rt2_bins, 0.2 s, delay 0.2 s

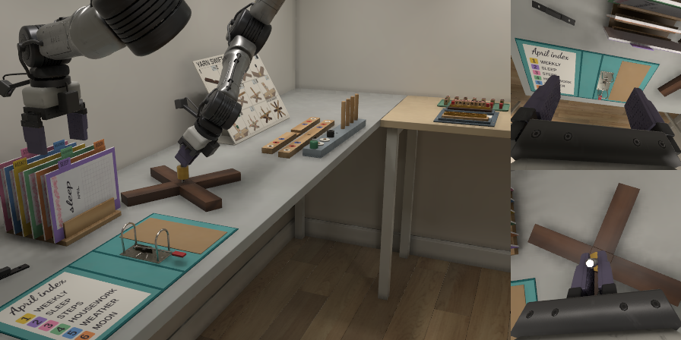R 319 47 90, 65 -1 -76, -1 -100 0, 10. L 330 448 239, 0 0 -100, 0 -100 0, 94. Base. Camera -456 1215 518, 42 -85 -32, -90 -44 -2

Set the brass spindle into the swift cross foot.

0 128 128 127 128 128 128 186 128 128 128 128 128 128 0 128 128 128
